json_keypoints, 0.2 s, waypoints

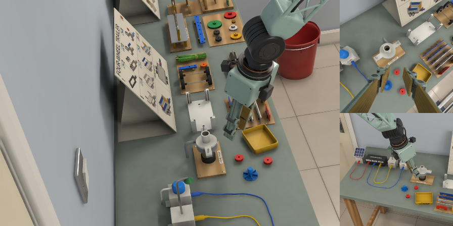R 918 -232 140, 22 -21 -95, -71 -71 -1, 43. Camera 1065 984 1196, 2 -78 -62, -99 8 -14
{"arm": {"points": [891.2, -206.3, 254.4, 939.6, -209.4, 140.3, 895.4, -253.8, 140.0]}}

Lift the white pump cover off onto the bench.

{"arm": {"points": [928.3, -207.5, 259.9, 987.8, -222.3, 152.1, 943.6, -266.8, 152.0]}}
